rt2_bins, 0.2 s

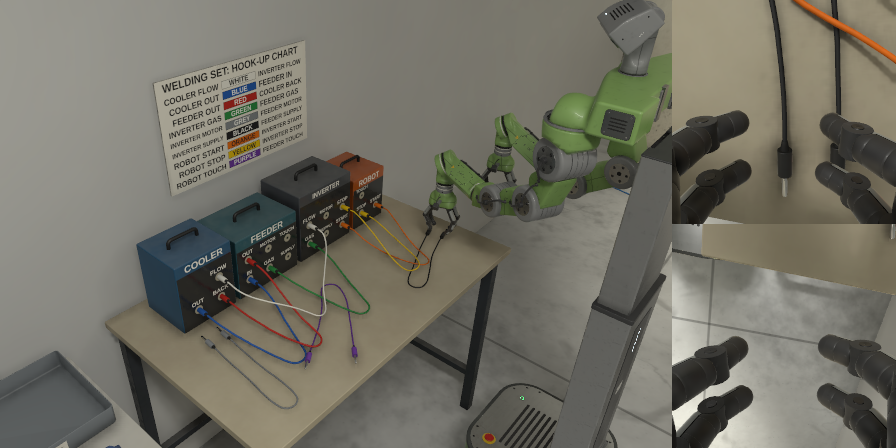R 454 -254 170, 0 0 -100, 98 22 0, 44, tips 19 -30 147, 18 30 146, -18 30 147, -18 -30 146. L 543 -38 76, -1 0 -100, 97 22 -1, 44, tips 18 30 146, 18 -30 146, -18 -30 146, -18 30 146. Base. Camera -387 1566 1227, 56 -63 -53, -74 -67 1

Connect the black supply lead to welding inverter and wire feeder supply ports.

0 128 128 128 128 128 128 166 128 128 128 128 128 128 128 128 128 128 128 128 128 128 128 128 128 128 166 128 128 128 128 128 128 128 128 128 128 128 128 128 128 128
